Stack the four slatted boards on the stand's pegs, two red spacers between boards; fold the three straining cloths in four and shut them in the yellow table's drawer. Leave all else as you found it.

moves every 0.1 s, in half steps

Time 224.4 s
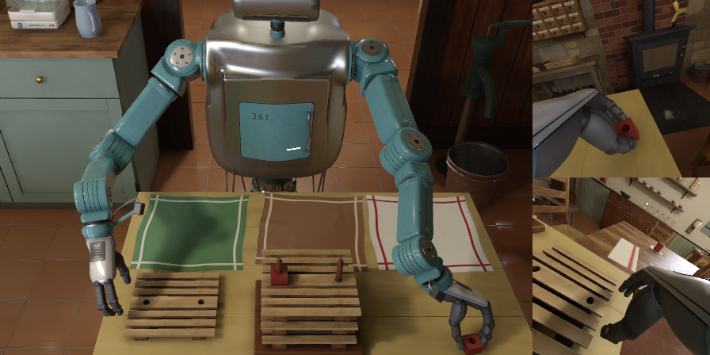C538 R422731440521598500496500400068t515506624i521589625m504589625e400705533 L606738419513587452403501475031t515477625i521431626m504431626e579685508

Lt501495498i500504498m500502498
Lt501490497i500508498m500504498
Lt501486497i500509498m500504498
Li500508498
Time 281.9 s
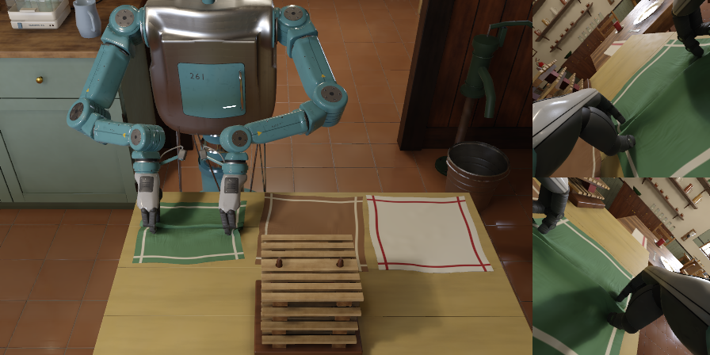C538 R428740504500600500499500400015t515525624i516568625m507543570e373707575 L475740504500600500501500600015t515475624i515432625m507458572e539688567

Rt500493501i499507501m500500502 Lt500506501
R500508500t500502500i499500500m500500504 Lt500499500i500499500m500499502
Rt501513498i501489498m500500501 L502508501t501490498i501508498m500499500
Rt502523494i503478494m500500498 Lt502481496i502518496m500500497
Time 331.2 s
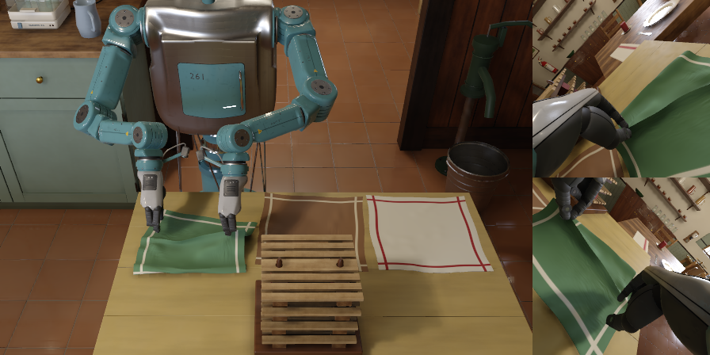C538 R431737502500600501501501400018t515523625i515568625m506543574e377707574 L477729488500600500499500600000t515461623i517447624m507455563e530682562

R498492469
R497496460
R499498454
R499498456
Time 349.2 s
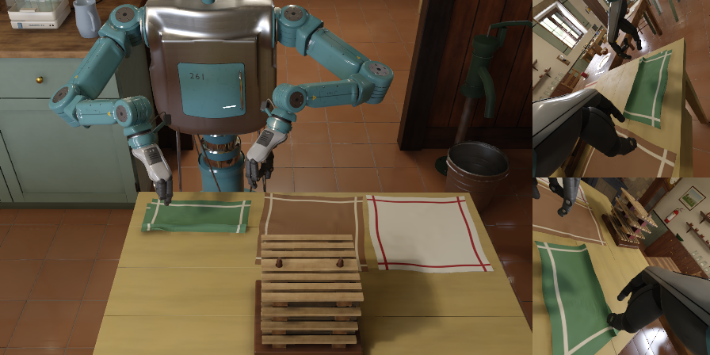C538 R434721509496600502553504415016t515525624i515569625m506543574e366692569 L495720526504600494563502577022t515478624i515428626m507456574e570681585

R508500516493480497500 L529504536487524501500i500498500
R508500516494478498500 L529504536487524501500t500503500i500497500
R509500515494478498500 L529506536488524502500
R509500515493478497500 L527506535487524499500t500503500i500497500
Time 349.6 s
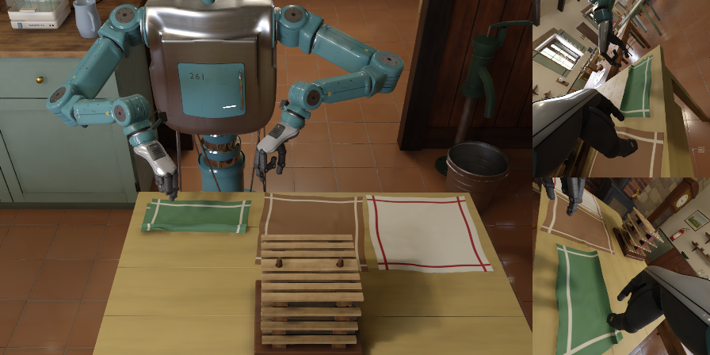C538 R437721513499600496567498426016t515525624i515569625m506543574e363693571 L502721534501598482578511562026t515482624i515424626m507456574e579679597

R509500515494478500500 L527506533488522497500i500499500
R507500514496478500500 L526506532488522497500t500502500i500498500
R510500513493476501500 L524506531489522495500t500502500
R509500515493474501500 L522508531490522494500
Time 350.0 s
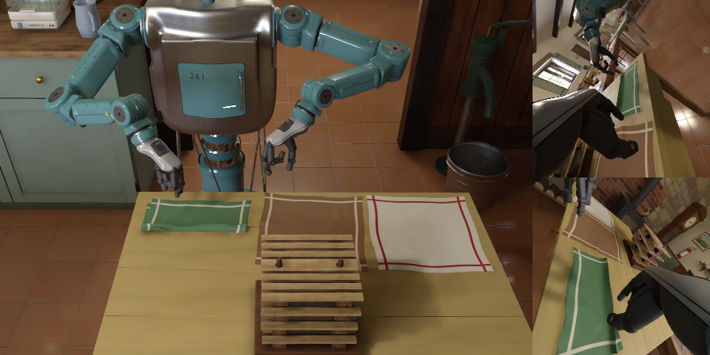C538 R438721516500600491578495437016t515525624i515569625m506543574e361694572 L507722540500596473586513549029t515484624i515422626m507456574e585676607

R509500515494472504500 L522512531488522493500t500502500i500499500
R509502515494468504500 L521514533485524489500
R510502513491466505500 L521516533483524489500i500499500
R508502512491466505500 L521518533483524489500
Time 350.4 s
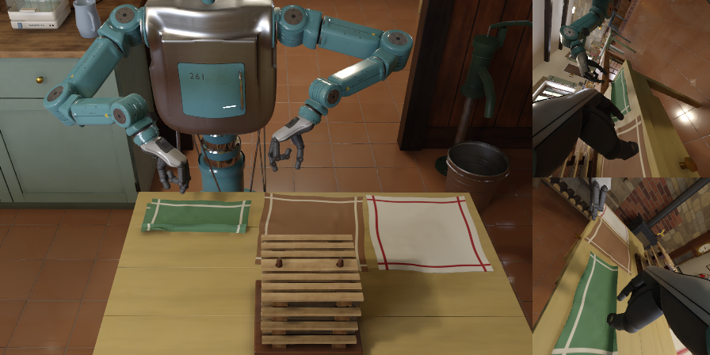C538 R440721519499599484592495461016t515525624i515569625m506543574e361693572 L512725548502592461595511529031t515485624i515421626m507456574e589672616

R508502512491466505500 L521522533485524489500t500501500i500499500
R509504515493466506500 L522524531485522489500i500499500
R509506515493466506500 L520526530483522489500i500499500
R510506513493470506500 L520528525485520489500
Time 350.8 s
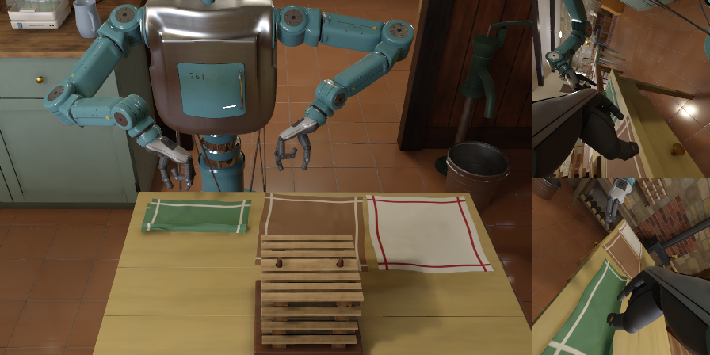C538 R442722521500598479598497483016t515525624i515569625m506543574e361693572 L516729553501587451599506513033t515486624i515421626m507456574e590668624

R510504513493474506500 L519532523489516491500
R512504512494478504500 L517534518490514492500
R512504512497484503500 L516536513492510494500
R511506511498490504500 L514540508495506496500
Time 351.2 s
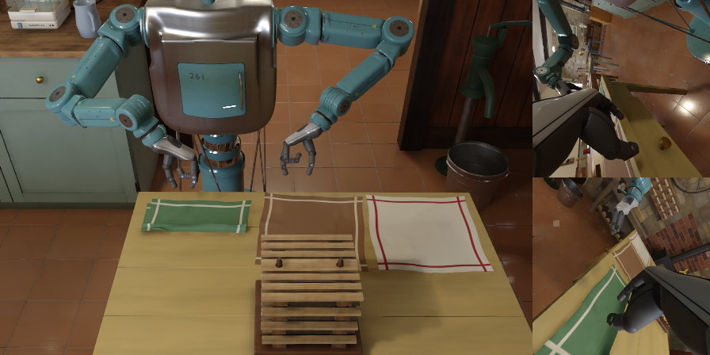C538 R445723524500597475600500500016t515525624i515569625m506543574e363693571 L520737557501582443600500502033t515486624i515420626m507456574e591667628

R512506512 L514544503
R515508511 L512554498
R515510511 L509560495500500500500
R512508507 L507550494
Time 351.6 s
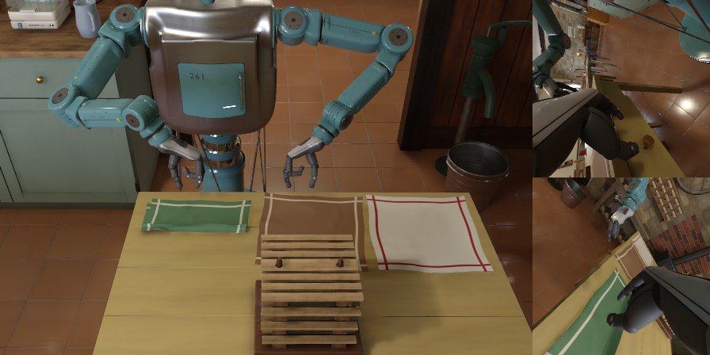C538 R448725526500597474600501501016t515525624i515569625m506543574e364694571 L523749557501582443600500501033t515486624i515420626m507456574e590671626

R508506506 L504536495
L503518497
hold
L500500500
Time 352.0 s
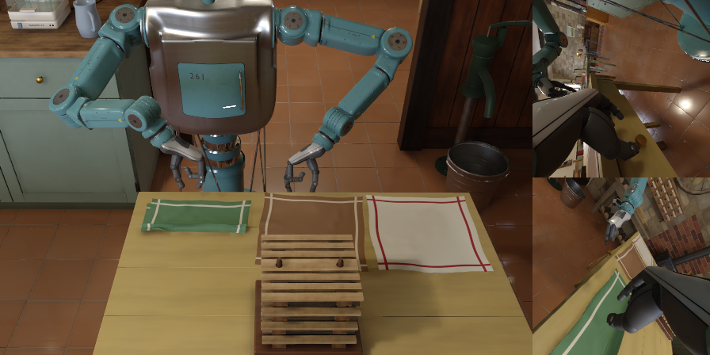C538 R449725527500597474600501501016t515525624i515569625m506543574e365694571 L523753556501582443600500501033t515486624i515420626m507456574e590674624

hold
hold
hold
L500500496
L502502490
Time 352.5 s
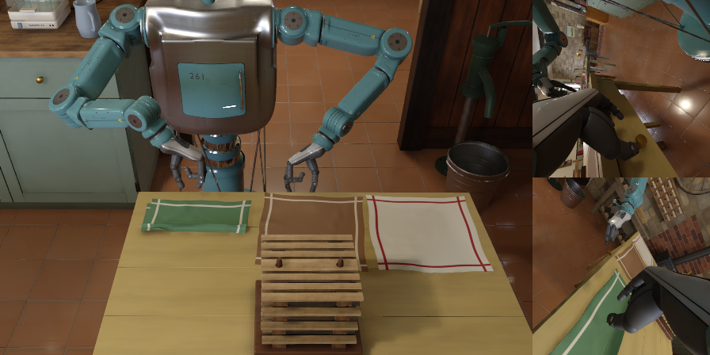C538 R449725527500597474600501501016t515525624i515569625m506543574e365694571 L523753555501582443600500501033t515486624i515420626m507456574e590674624

L503502488
L503502488t500499500i500501500
L500502489
L502504490
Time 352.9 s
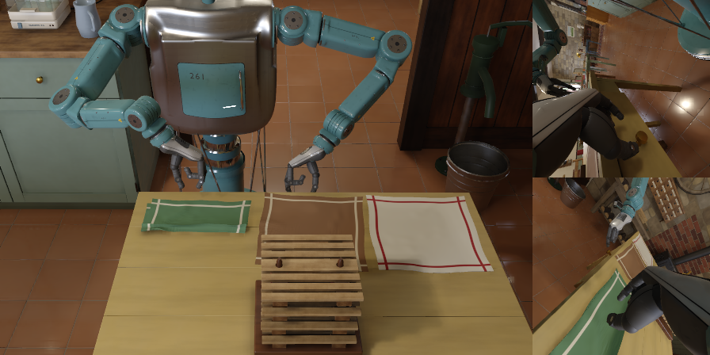C538 R449725527500597474600501501016t515525624i515569625m506543574e365694571 L523753553501582443600500501032t515485624i515421626m507456574e589675623

L503504488
L502504490
L502504490
L502504490t500499500i500501500
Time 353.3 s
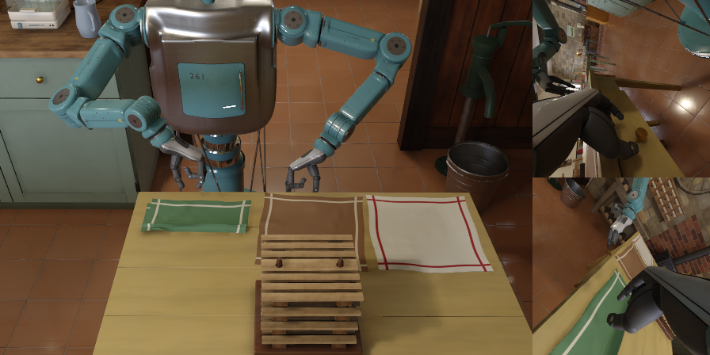C538 R449725527500597474600501501016t515525624i515569625m506543574e365694571 L524754551501582443600500501032t515485624i515421626m507456574e589676621

L502504490
L500506489
L500506489
L502506490
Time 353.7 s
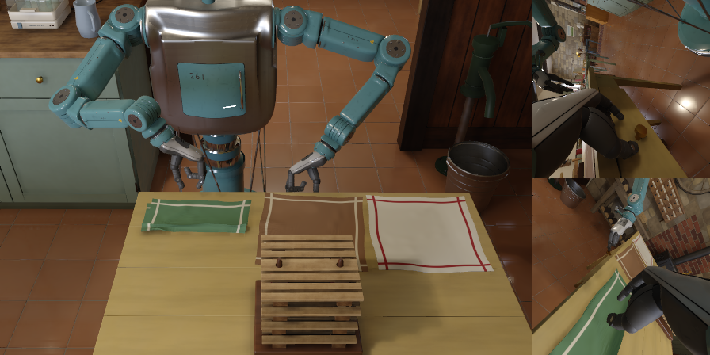C538 R449725527500597474600501501016t515525624i515569625m506543574e365694571 L524755549501582443600500501031t515485624i515422626m507456574e588677620

L501506492
L501506492t500499500i500501500
L502506490e498500488
Re496494498 L501508492
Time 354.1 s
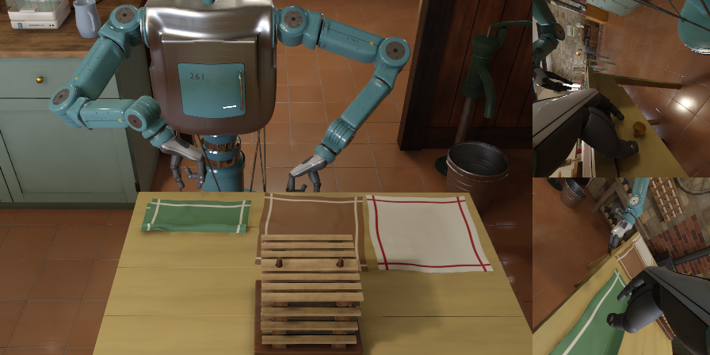C538 R449725527500597474600501501016t515525624i515569625m506543574e365694571 L524757547501582443600500501030t515484624i515423626m507456574e588678618

L499508491
L500510494
L500510494
L500508494t500499500i500501500
